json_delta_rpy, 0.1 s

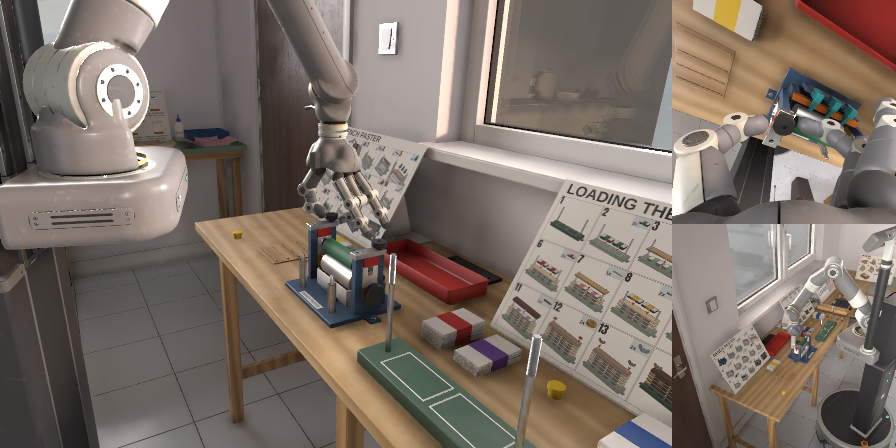R 448 242 140, 0 0 -100, 64 -77 0, 38, tips 0 -32 157, 30 118 162, 0 29 160, -30 115 166. Base. Camera 236 -723 463, 21 92 -32, 98 -22 2

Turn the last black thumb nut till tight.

{"arm": {"position": {"x": 0.0, "y": -0.5, "z": -0.4}, "rotation": {"roll": 0.0, "pitch": -0.1, "yaw": 11.3}, "ring": {"ring_x": 0.0, "ring_y": 0.8, "ring_z": -0.9}}}
